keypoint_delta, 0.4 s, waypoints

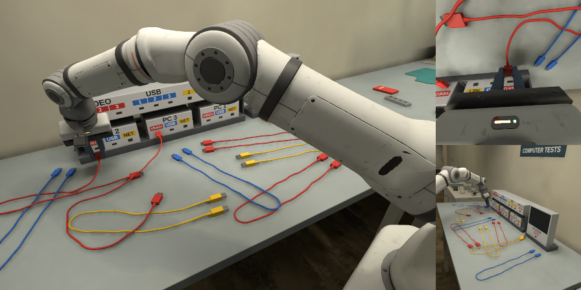R -357 357 557, -15 94 29, -90 -1 -43, 18. Camera 412, -2 53 85, 100 5 0

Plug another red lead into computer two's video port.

R492500515484500493516501508
